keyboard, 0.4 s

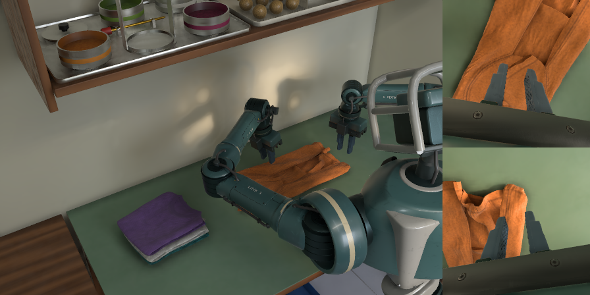R 370 981 1307, 0 100 -2, 75 -2 -66, 25. L 112 976 1263, 17 98 14, 69 -2 -72, 25. Base. Camera 1075, -2 59 80, 100 4 0

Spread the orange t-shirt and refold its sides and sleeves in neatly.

R> d6 f3 w4 k4 e13 j3 z4 L> a20 f5 s19 e10 j2 z4
